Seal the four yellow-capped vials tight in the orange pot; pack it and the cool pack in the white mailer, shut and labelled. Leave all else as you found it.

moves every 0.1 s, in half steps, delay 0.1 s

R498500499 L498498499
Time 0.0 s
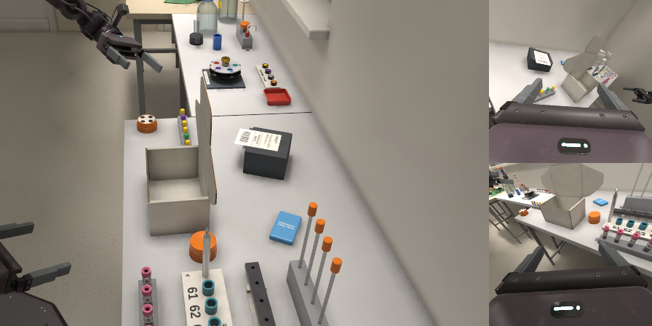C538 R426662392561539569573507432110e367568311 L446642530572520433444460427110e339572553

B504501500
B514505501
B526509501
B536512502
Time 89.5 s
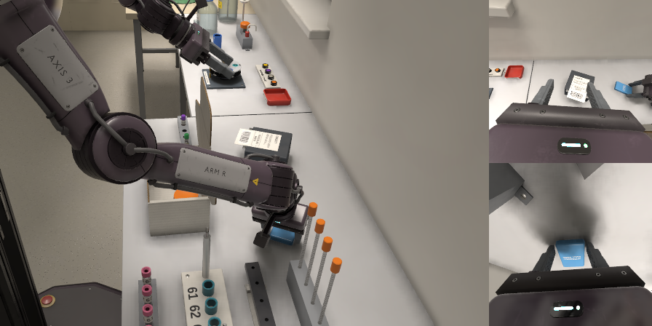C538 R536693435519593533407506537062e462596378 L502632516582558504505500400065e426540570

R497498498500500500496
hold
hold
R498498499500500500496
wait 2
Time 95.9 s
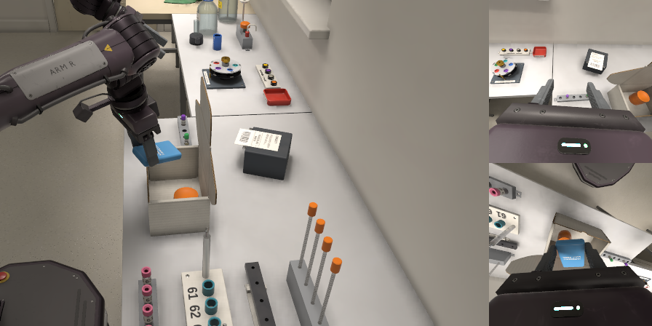C538 R462650449512599510449498586056e424583379 L458632537582558504505500400065e382540591

R519534571491550516500e569480606
R515526555494538510500e547482584
R507514529497522505500e525488549
hold
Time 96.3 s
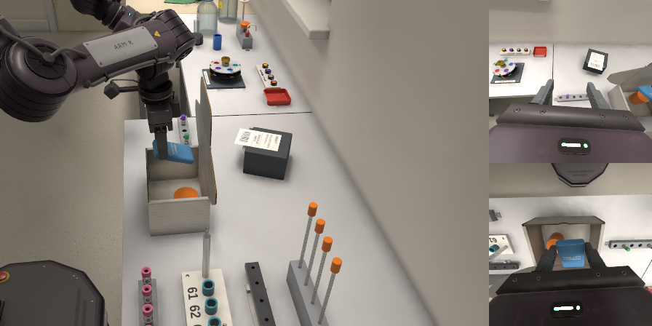C538 R466658464503600501480500598056e435580397 L458632538582558504505500400065e382541591

hold
hold
hold
hold
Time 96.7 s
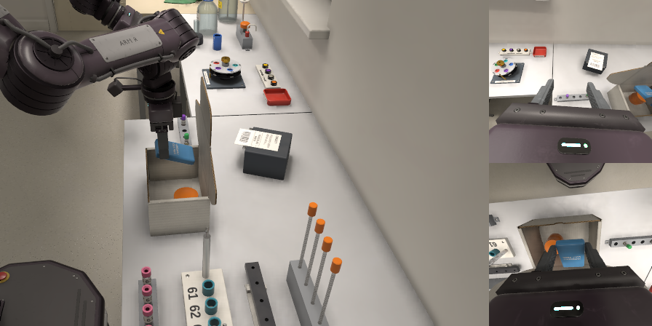C538 R466658463503600501482500598056e435580396 L458632537582558504505500400065e382540591

R500500500
R503500499
hold
hold
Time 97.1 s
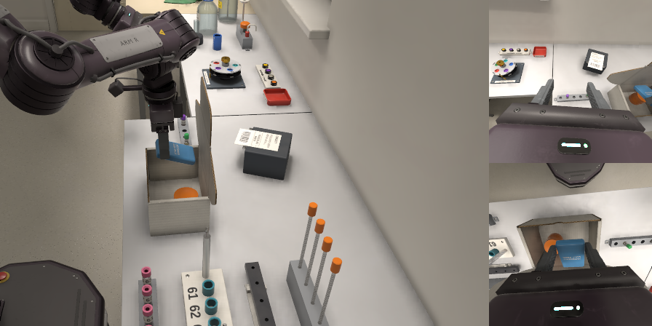C538 R467658464503600501481500598056e435580397 L458632538582558504505500400065e382540591

hold
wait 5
R496496495
hold
hold
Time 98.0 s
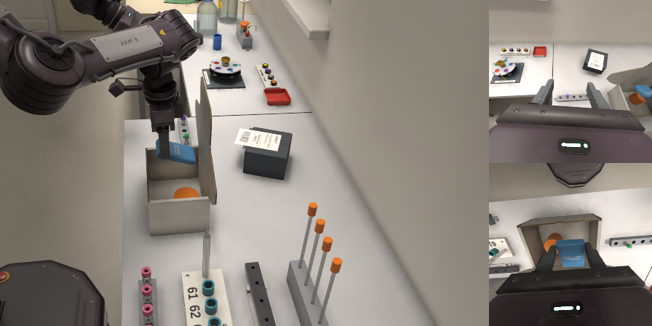C538 R467658464503600501481500598056e435580396 L458632537582558504505500400065e382540591

hold
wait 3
R496528500e506494506
R495556501e502500508
R496568500e493512512
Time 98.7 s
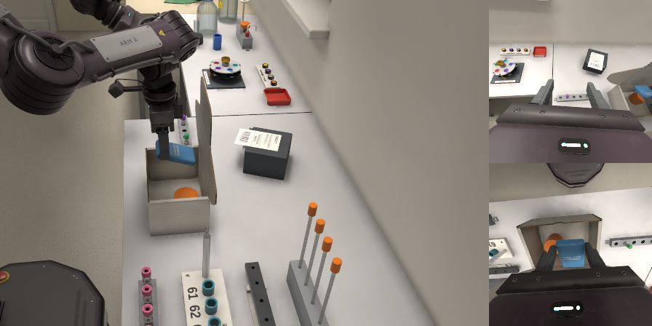C538 R466661464503600501481500598056e435579397 L458632537582558504505500400065e382540591

R497572498e489518515
R497572498e485522519
R499568497e484524521
R499554497501502498500e489518519
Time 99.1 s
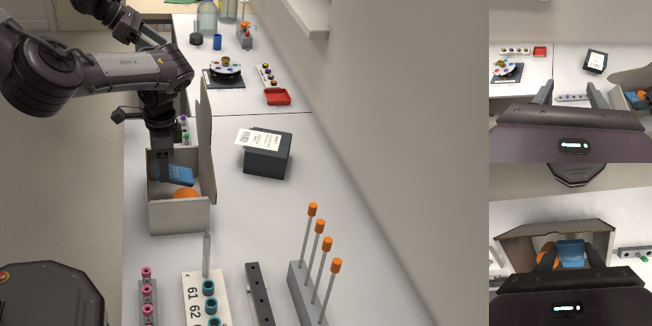C538 R466679464503600500481500598056e432584401 L458632537582558504505500400065e382540591

R497540498e493510517
R497530498
R498528499
R499528497
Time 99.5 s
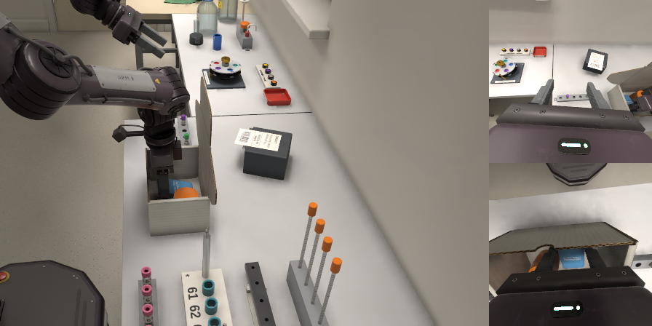C538 R466688464504600501482500598056e430586403 L458632537582558504505500400065e382540591

R498526496
R498516496
hold
hold
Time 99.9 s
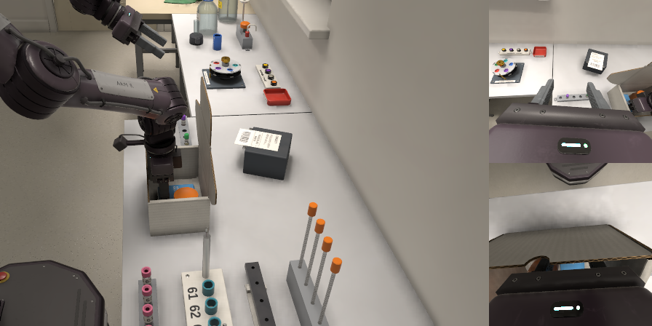C538 R466692464504600501482500598056e429587405 L458632537582558504505500400065e382540591

R498502499500500500510
R498502499500500500507
hold
hold
hold
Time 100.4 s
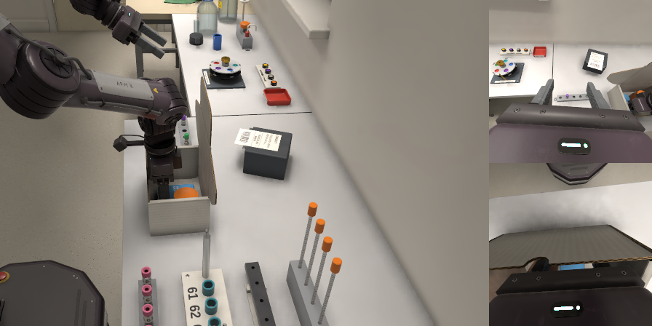C538 R466693464504600501482500598066e429587405 L458632537582558504505500400065e382540591

hold
R498496496
hold
hold
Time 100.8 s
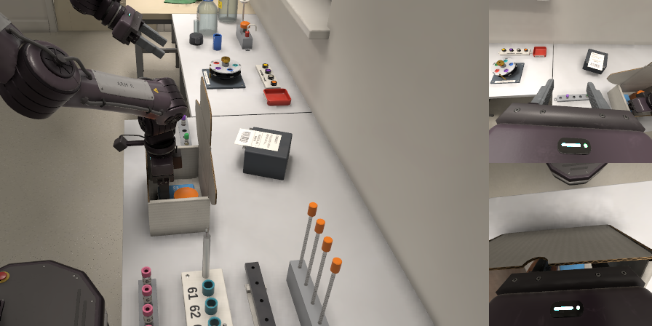C538 R466693464504600501482500598063e429587405 L458632537582558504505500400065e382540591

hold
hold
R499466497 L511504481503518502469e489502503
R499430497 L523510464504538505500e483504506
R499414497 L529512457505550507500e484506504
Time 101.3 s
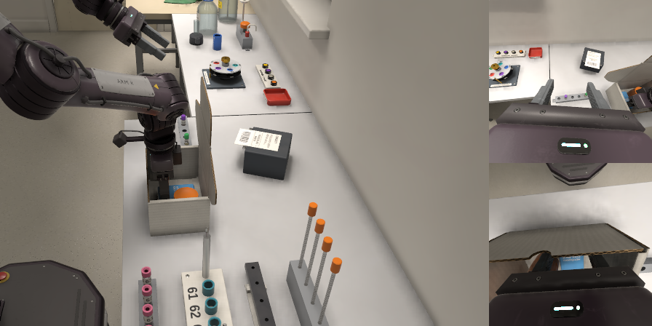C538 R466685464504600501482500598063e431586401 L461633534580559494491501400065e380541592

R498412496 L533512450507558508500e492506502
R499410497 L533516450507560508500e509510496
R497416494499494502496 L533518450507560508500e527514490
R501426482503464502500e528456467 L532514452505560507500e547506483
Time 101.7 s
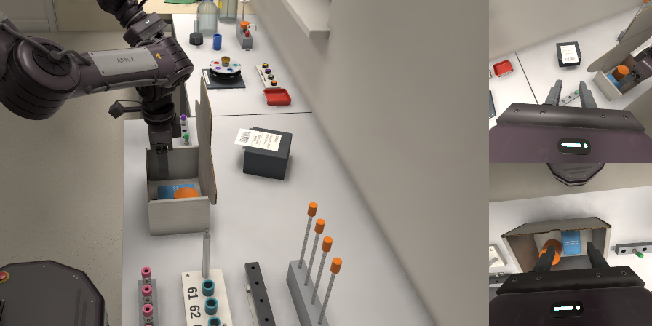C538 R466666463504600501480500598063e433581396 L469637523567565464449505414034e381544591

R502442469509430500500e531438449 L530514451505560507500
R502452460510414499500e521438438 L531512449507560508500
R500454459511410497500e507450439 L529514450508560509500
R500454459512410495500e497458441 L528514454507560508500
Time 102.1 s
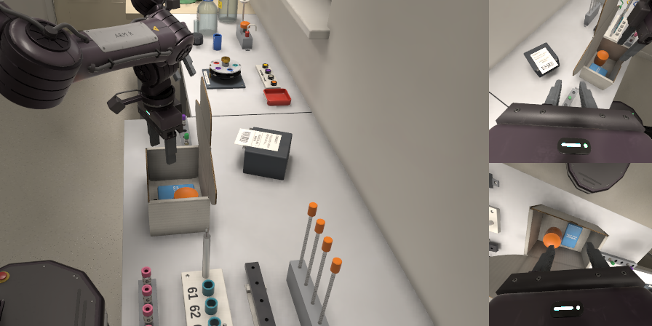C538 R467655456502599510428495569062e437569383 L476641513540570442416503446034e397542584

R499454461514410492500e490460444 L526514458505558507500
R499454461515410490496 L520510465505546507500
R499454461514412487500 L512506475504534505500
R501454462513412485496 L504502489502518501500
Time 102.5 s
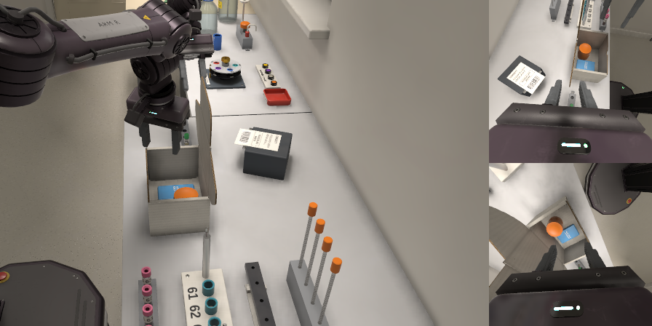C538 R468645447499598521400497508055e434560369 L481644506514574434402500479034e412542570

R503456463514412483500
R504462461516412479496 L496498502500500500500
R509468459517412478500
R516476456517412475496
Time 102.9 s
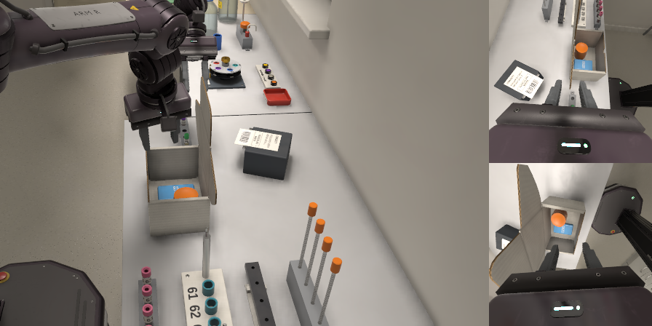C538 R469636439496595531418515445047e428553359 L481643505512574434402500482034e413542569

R521482455516414472500 L498500499
R524490454517416470496
R527494453518416469500e494478487
R529496452520416465495
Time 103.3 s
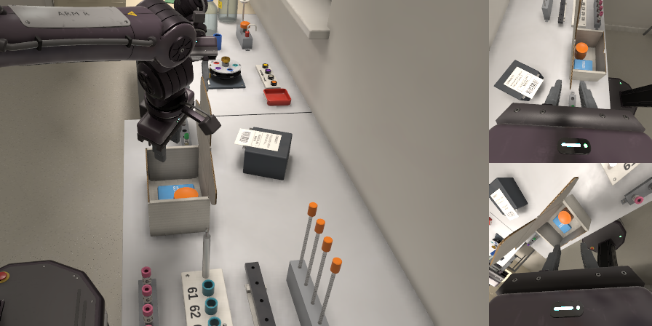C538 R475634428494591540472537411039e424548354 L482644505512574434402500482034e413542569

R531496453521418463500
R528498454519418463500
R530498455521420459500
R531502462522422457500
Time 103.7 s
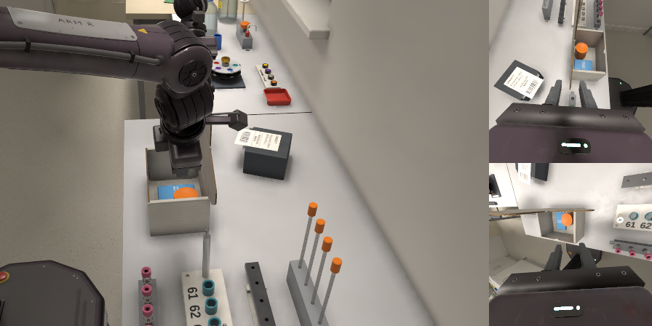C538 R482633418492586550539549422034e424546353 L482644505512574434402500482034e413542569

R529508473521422455500
R533512487520424452500
R534518496521426450500
R534526510522426448500
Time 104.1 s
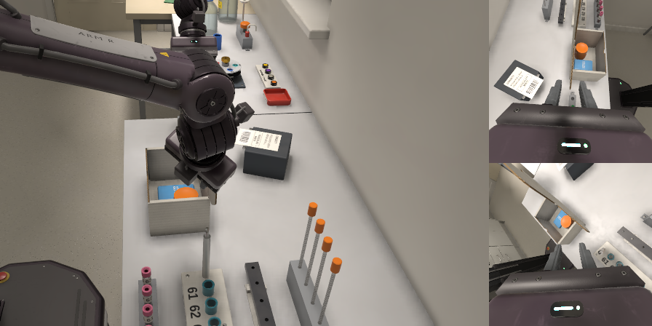C538 R489636413490581557583538460034e427546356 L482644505512574434402500482034e413542569

R531530518522428448500
R528528520520440454500
R522522517515454462500
R510512510508474477500e522502531
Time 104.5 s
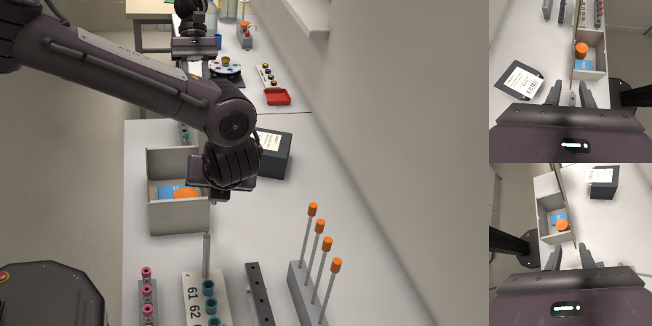C538 R497643417488575565599507511034e435548366 L482644505512574434402500482034e413542569

R500502504
hold
hold
hold
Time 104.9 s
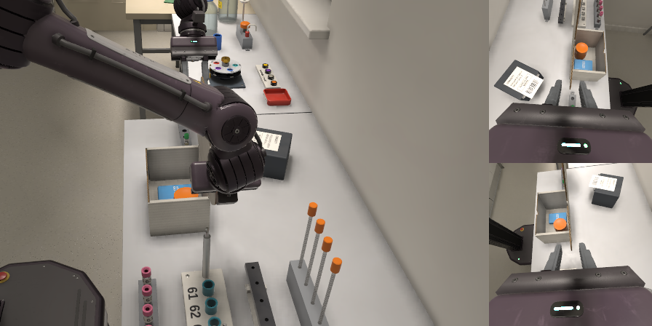C538 R497644417488575566598500518034e437548368 L481644505512574434402500482034e413542569

hold
R497498505
R496498507 L498498503
hold
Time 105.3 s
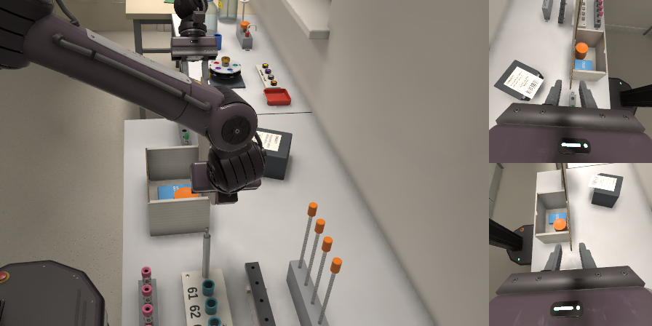C538 R498644418488575566598500518034e437548368 L482644505512574434402500482034e413542569

hold
hold
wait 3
Le502510497
Le495524501
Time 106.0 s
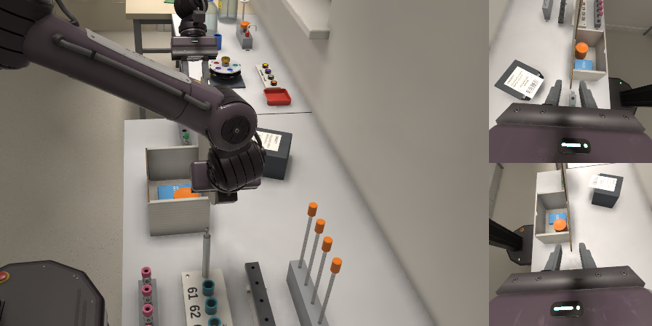C538 R497644418488575566598500518034e437548368 L482644505512574434402500482034e413542569

Le491534504
Le489538503
Le490540501
Le492540498
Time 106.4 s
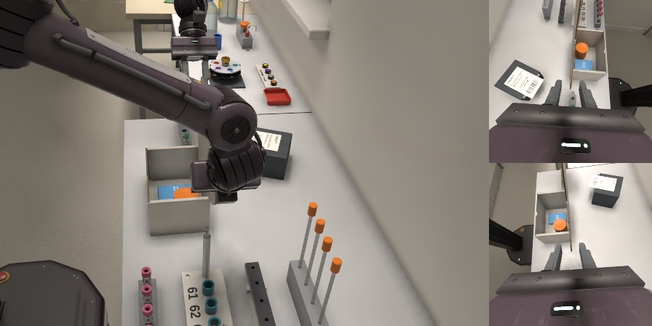C538 R497644418488575566598500518034e437548368 L482644505512574434402500482034e410548571

Le491538495
Le493538492
Le494540490
Le496540486
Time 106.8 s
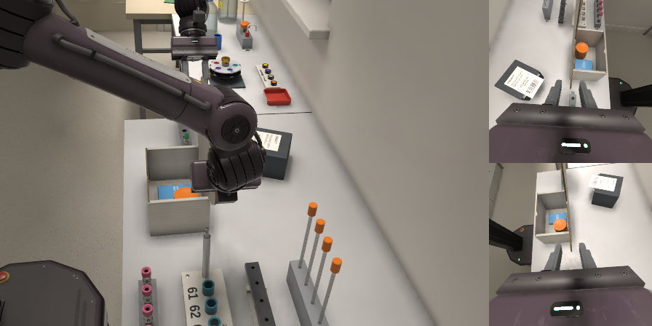C538 R497644418488575566598500518034e437548368 L482644505512574434402500482034e406558572

Le496538484
Le496536482
Le497536480
Le498536478
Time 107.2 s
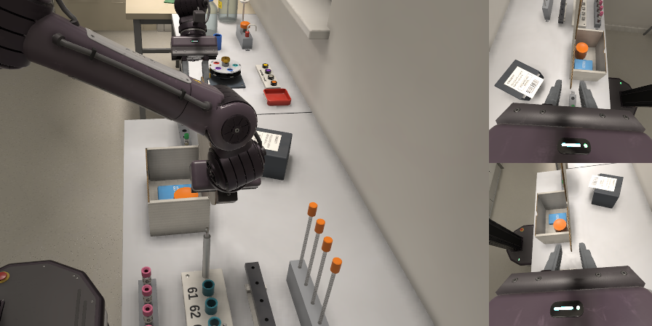C538 R497644418488575566598500518034e437548368 L482644505512574434402500482034e404566569

Le499534477
hold
hold
R496500502 L497500498
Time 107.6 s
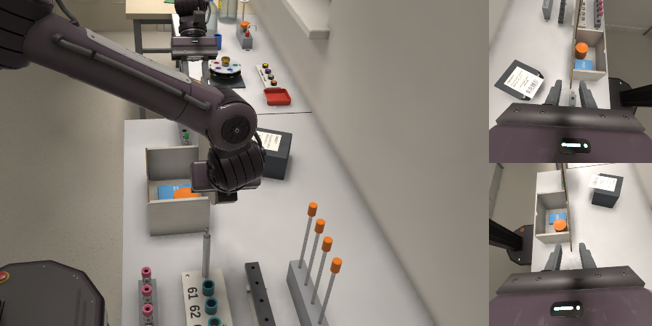C538 R497644418488575566598500518034e437548368 L482644505512574434402500482034e403571567

R494512515500498500500 L496512486
R491526527502498501500 L496528475
R490534534e512520528 L499536469502500501500
R493534533 L504534468
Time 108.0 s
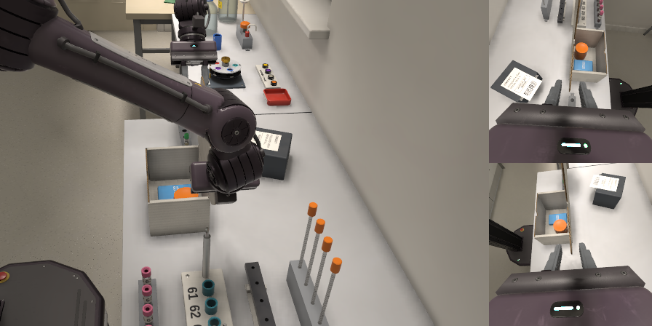C538 R497648422487574566598500519034e438551371 L482648502512574434402500482034e404573564

R491532532 L503530470
R491528527 L500528475
R493514517 L499516486
hold
